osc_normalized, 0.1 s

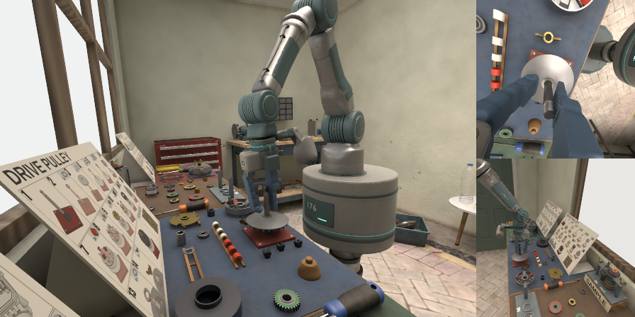R 464 133 82, -10 1 -99, -99 11 10, 31. Base. Camera 789 606 300, -44 -88 -16, -89 46 -5

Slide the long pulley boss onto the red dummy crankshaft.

[-0.001, 0.006, 0.149, 0.000, 0.000, 0.000, 0.31, 0.000, 0.000, 0.000]
